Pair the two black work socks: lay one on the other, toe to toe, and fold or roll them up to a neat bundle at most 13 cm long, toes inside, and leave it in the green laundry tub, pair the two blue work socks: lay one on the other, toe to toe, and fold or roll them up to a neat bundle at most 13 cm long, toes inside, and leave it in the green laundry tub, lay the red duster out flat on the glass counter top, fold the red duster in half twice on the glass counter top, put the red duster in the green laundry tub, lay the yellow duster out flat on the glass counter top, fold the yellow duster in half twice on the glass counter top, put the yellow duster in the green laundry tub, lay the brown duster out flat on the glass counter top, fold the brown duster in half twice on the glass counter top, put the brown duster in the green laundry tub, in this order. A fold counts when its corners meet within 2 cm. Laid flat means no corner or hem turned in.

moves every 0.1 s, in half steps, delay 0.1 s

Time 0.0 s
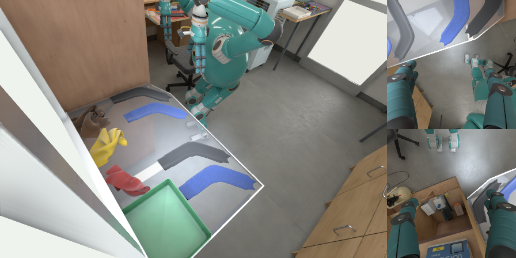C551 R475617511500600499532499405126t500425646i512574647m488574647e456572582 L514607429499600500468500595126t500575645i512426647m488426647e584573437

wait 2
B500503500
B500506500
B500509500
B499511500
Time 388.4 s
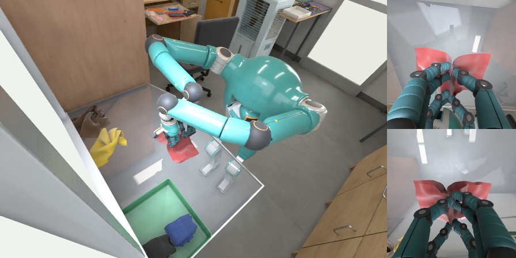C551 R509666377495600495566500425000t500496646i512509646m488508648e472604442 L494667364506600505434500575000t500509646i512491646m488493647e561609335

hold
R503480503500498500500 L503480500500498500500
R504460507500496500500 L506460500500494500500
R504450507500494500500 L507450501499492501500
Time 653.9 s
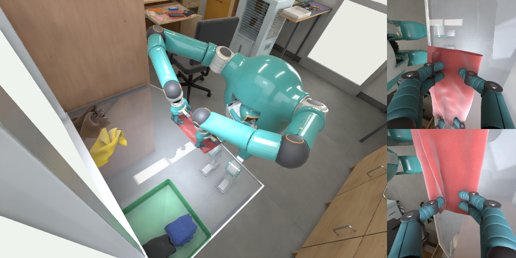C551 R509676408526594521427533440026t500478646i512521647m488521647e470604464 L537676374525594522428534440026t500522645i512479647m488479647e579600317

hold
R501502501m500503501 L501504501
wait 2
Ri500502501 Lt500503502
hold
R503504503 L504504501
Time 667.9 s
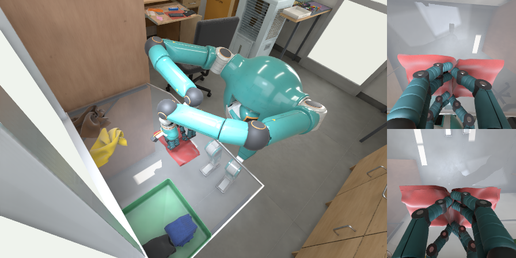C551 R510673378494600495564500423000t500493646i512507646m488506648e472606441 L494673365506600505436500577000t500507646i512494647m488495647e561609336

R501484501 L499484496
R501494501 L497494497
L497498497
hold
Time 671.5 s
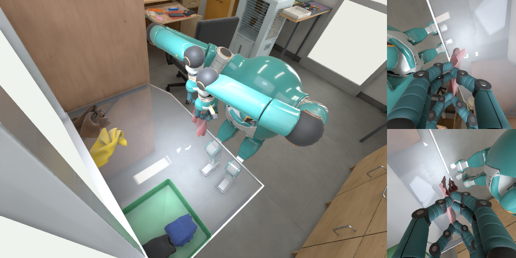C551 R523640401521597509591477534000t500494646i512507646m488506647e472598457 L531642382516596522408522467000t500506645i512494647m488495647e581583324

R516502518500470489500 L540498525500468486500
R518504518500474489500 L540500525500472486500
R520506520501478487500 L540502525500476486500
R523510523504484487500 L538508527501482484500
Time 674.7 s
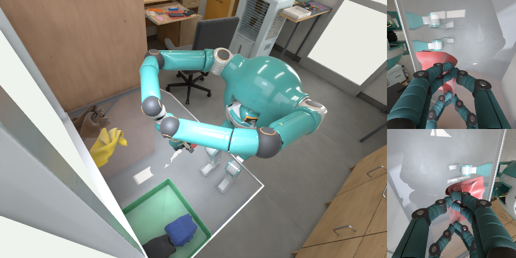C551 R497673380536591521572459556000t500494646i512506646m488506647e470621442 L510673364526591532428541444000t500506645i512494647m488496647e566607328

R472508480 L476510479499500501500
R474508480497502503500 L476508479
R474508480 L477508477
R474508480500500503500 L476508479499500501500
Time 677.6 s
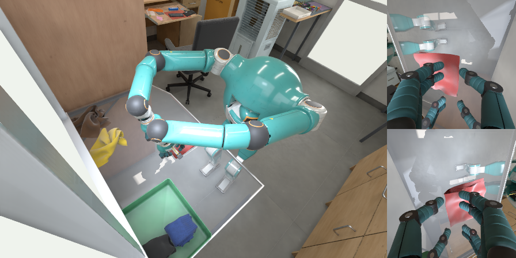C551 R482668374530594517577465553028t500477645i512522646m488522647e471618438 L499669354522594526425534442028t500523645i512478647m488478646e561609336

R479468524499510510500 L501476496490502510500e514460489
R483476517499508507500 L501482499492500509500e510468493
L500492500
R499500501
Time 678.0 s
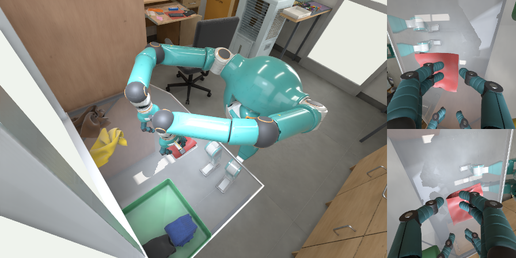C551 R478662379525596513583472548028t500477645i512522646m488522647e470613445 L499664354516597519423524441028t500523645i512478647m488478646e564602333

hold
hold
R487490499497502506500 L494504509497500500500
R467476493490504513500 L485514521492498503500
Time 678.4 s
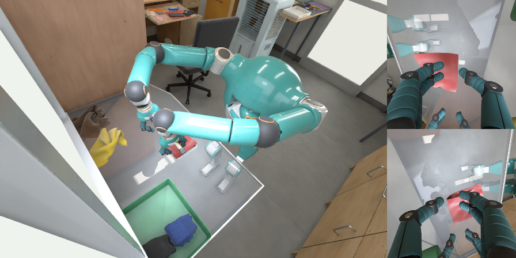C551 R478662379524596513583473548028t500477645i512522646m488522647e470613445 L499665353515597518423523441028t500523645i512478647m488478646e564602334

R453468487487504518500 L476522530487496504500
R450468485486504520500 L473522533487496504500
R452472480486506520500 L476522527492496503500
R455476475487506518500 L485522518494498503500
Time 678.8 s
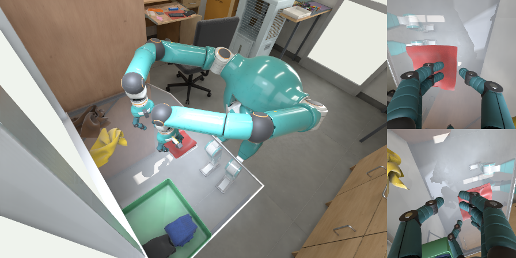C551 R468655376512599503588488547028t500477645i512522646m488522647e470610447 L494669359513599511424517437028t500523645i512478647m488478646e559603341

R459480468492504517500 L490522513
R462484462492504517500 L490520510500500503500
R466488461492504517500 L492520509500500503500
R469490461492504517500e507488479 L496520504
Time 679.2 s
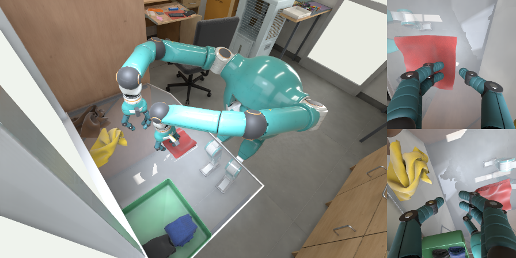C551 R460651370501600497590501544028t500477645i512522646m488522647e471608444 L492673362511599509424515436028t500523645i512478647m488478646e558605343

R472492460490504516500 L499518501
R476492459490502516500 L500518500
R482496470494502511500 L500514500
hold
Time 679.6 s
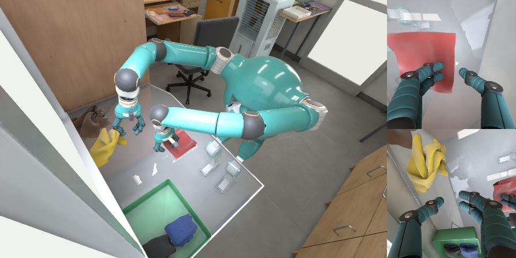C551 R453649361489599490590514541028t500477645i512522646m488522647e472607438 L491677363511599509424514436028t500523645i512478647m488478646e557608343

R499500499499500501500
hold
Li500501500
Lt500496501i500505500m500504500
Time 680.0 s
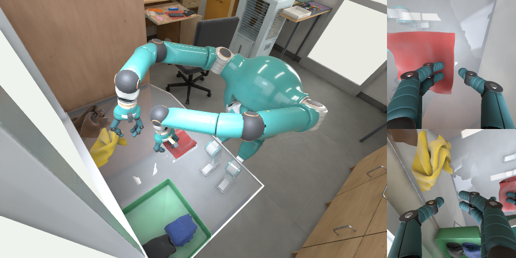C551 R452649359487599489590517541028t500477645i512522646m488522647e472607437 L491677362510599509424513436027t500522645i512478647m488478646e557608343

hold
Lt500496500i500505500m500504500
Lt500495500i500505500m500505500
Lt500495500i500505500
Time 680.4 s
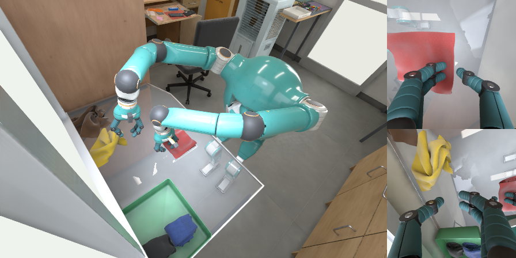C551 R452649359487599489590517541028t500477645i512522646m488522647e472607438 L491677362510599509424513436018t500518645i512483647m488482646e557608343

Li500505500m500505500
Lt500496500i500505500m500505500
Lt500496500i500505500m500505500
Lt500496500i500506499m500505500
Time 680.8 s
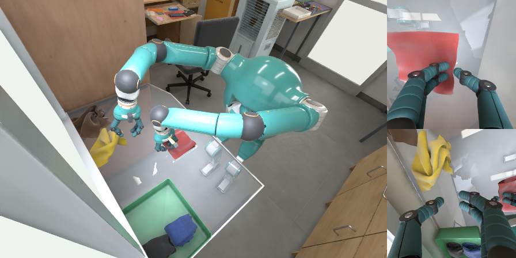C551 R452649360487599489590517541028t500477645i512522646m488522647e472607438 L491677362510599509424514436007t500511645i512488647m488488647e557608343

Lt500496500i500506499m500505500
Lt500496500i500506499m500505500
Lt500495500i500506500m500506500
Lt500495500m500506500
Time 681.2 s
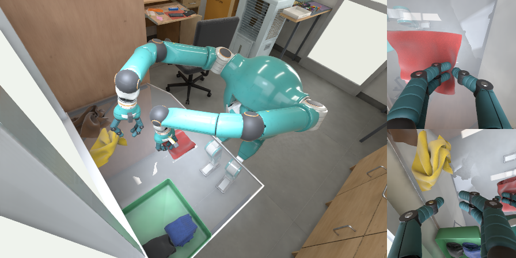C551 R452649360487599489590517541028t500477645i512522646m488522647e472607438 L491677363510599509424514436001t500509646i512491647m488491647e557608343

Lt500499499i500507499m500505499
Lt500492497i500508497m500508497
Lt500483492i500514493m500515493
Lt500475487i500520490m500520490
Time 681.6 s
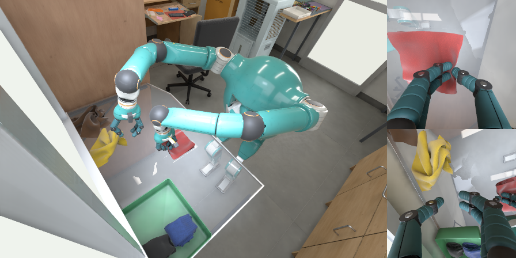C551 R452649360487599489590517541028t500477645i512522646m488522647e472607438 L491677363511599509424514436000t500507646i512494648m488492648e557608343

Lt500475485i500520489m500521489
hold
Lt500476486
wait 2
L503480500497500503500
L506454500494500506500
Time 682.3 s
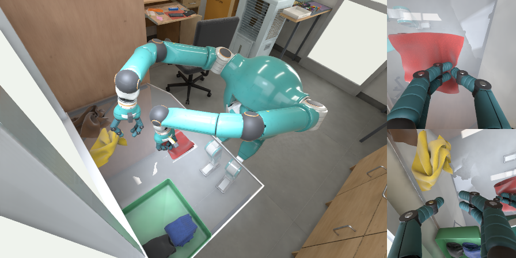C551 R452649359487599489590517541028t500477645i512522646m488522647e472607438 L491676363510599509424513436000t500507646i512494647m488493647e558606342

L508436497493500507500
R500500500 L510434496493500507500
L508434491493500507500
L507436484494500509500
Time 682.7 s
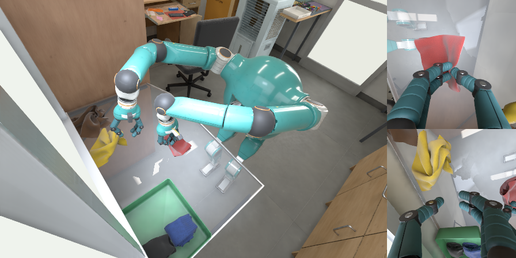C551 R452649359487599489590517541028t500477645i512522646m488522647e472607438 L493664362505600504424506436000t500507646i512494647m488493647e561598340

L508436480493500510500
L510436476492500509500
L508438472492500509500
L506442466492500509500
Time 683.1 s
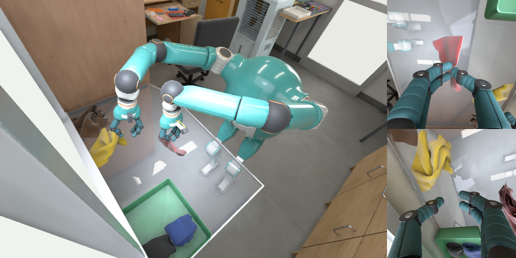C551 R452649359487599489590517541028t500477645i512522646m488522647e472607438 L494650357498600498423497436000t500507646i512494647m488493647e567589337

L503448455492500511500e530464487
L500454443490500513500
L498458434489500514500
L497462429487500516500
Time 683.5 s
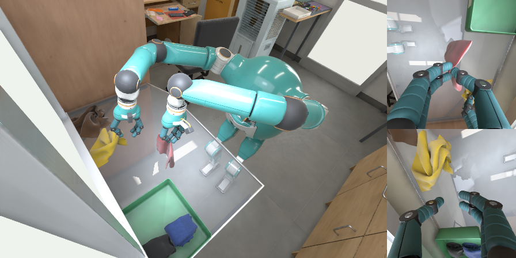C551 R452649359487599489590517541028t500477645i512522646m488522647e472607437 L495639346489599491424486436000t500507646i512494647m488494647e573581334

L496466428487500516500
L494470429487500513500
L490478428489500511500
L487488428492500511500
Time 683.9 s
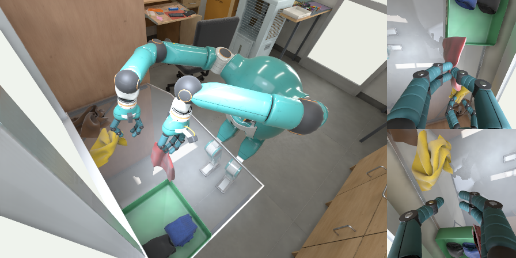C551 R452649359487599489590517541028t500477645i512522646m488522647e472607438 L493631329478596481427471439000t500507646i512494647m488494647e580578329

L487496425492500511500
L484498425490500510500
L483498427490500510500
L481500428493500510500
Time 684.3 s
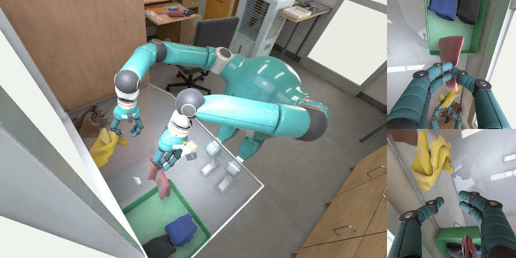C551 R452649359487599489590517541028t500477645i512522646m488522647e472607438 L490630314472593476429463440000t500507646i512494647m488494647e581580325

L481500431493500510500
L481502436492500511500
L483504443492500509500
L481506451492500509500
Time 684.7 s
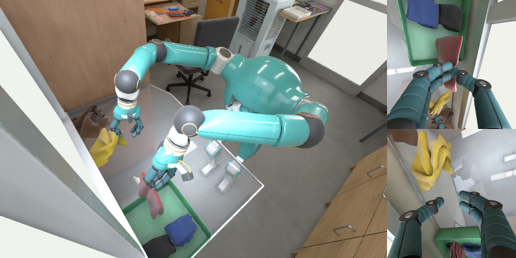C551 R452649359487599489590517541028t500477645i512522646m488522647e472607438 L486630298465589471432454443000t500507646i512494647m488494647e581585322

L479508459494500509500
L479510462494500509500
L479510465493500507500
L482510468493500507500
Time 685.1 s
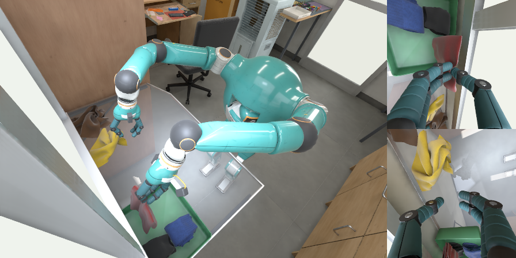C551 R452649359487599489590517541028t500477645i512522646m488522647e472607438 L482632290461586467434449445000t500507646i512494647m488494647e579588322

L487504479
hold
hold
hold
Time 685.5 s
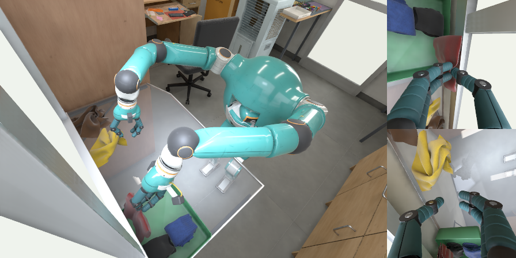C551 R452649359487599489590517541028t500477645i512522646m488522647e472607437 L480633287459584465435446446000t500507646i512494647m488494647e577591322

hold
hold
hold
hold
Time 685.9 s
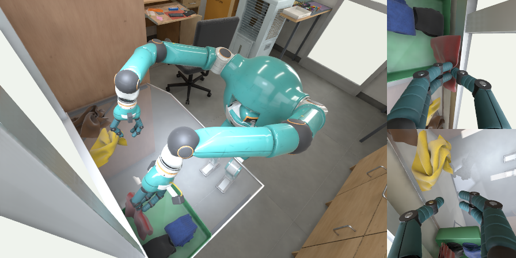C551 R452649359487599489590517541028t500477645i512522646m488522647e472607437 L480633287459584465435446446000t500507646i512494647m488494647e577591322

hold
hold
hold
hold
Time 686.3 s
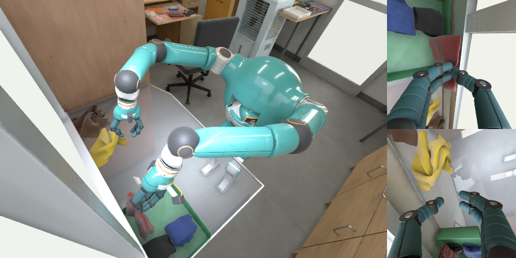C551 R452649359487599489590517541028t500477645i512522646m488522647e472607437 L480633287459584465435446446000t500507646i512494647m488494647e577591322

hold
hold
hold
hold
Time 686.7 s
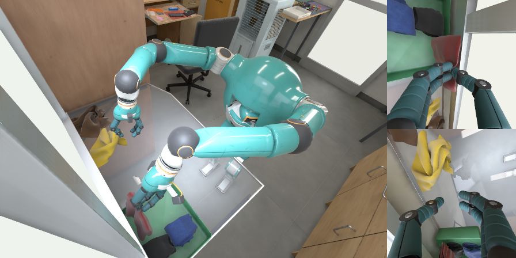C551 R452649359487599489590517541028t500477645i512522646m488522647e472607437 L480633287459584465435446446000t500507646i512494647m488494647e577591322

hold
hold
hold
hold
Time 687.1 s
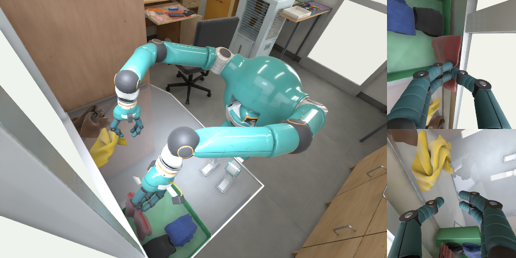C551 R452649359487599489590517541028t500477645i512522646m488522647e472607437 L480633287459584465435446446000t500507646i512494647m488494647e577591322

hold
hold
hold
hold
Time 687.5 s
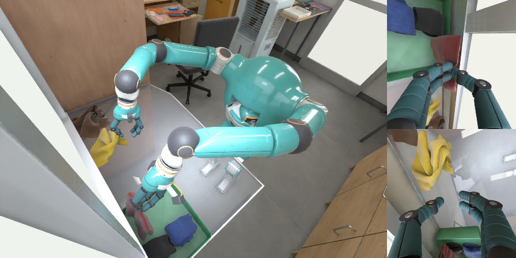C551 R452649359487599489590517541028t500477645i512522646m488522647e472607437 L480633287459584465435446446000t500507646i512494647m488494647e577591322

hold
hold
hold
hold
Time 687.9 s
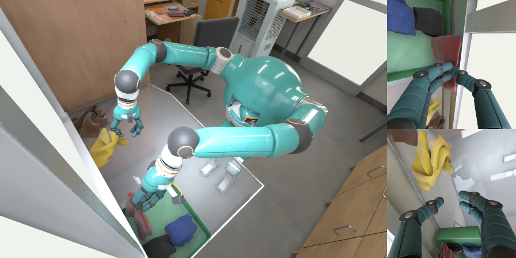C551 R452649359487599489590517541028t500477645i512522646m488522647e472607437 L480633287459584465435446446000t500507646i512494647m488494647e577591322

hold
hold
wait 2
L494512492499500501500
L490524482499500504500
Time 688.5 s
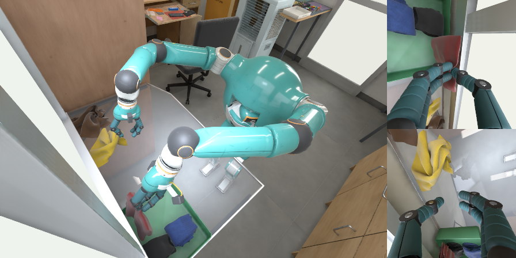C551 R452649359487599489590517541028t500477645i512522646m488522647e472607437 L480633287459584465435446446000t500507646i512494647m488494647e577591322

L487530479497500506500
L487528479
L487532484497500503500
L489536489
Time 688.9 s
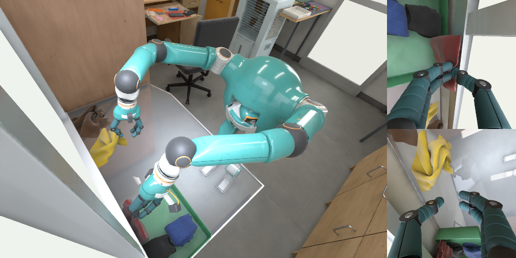C551 R452649359487599489590517541028t500477645i512522646m488522647e472607437 L478638283456582464437443447000t500507646i512494647m488494647e576595322

L489540492497500503500
L491538494
L506534506
L523528520e528478480
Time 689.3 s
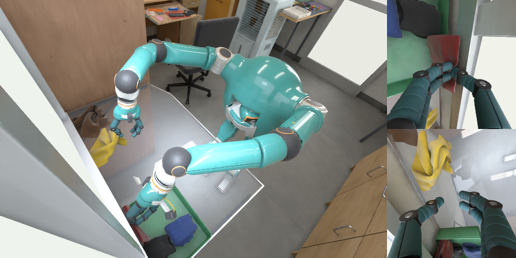C551 R452649359487599489590517541028t500477645i512522646m488522647e472607437 L475646281455581463438441448000t500507646i512494647m488494647e574600321

L534526528503500497500
L537526531506500494500
L531532528508500491500
L527536524508500489500
